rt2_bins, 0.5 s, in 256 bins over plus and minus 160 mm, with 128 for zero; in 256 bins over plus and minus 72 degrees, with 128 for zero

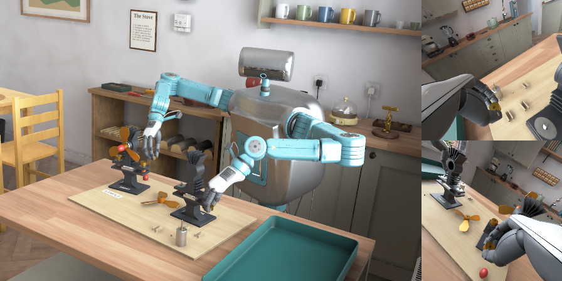R 518 -153 122, -4 23 -97, 87 49 8, 16, tips 15 33 124, 21 64 125, 4 64 125. L 568 313 119, 9 -32 -94, -95 -31 2, 16, tips 15 -31 124, 22 -61 126, 4 -62 125. Base. Camera 1312 1338 707, -55 -78 -29, -83 56 7

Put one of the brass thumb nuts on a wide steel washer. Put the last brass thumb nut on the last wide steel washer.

0 135 212 143 128 126 147 253 128 128 128 128 128 128 128 128 128 100 81 158 130 125 178 252 129 128 128 128 128 128 128 128 127 128 128 128
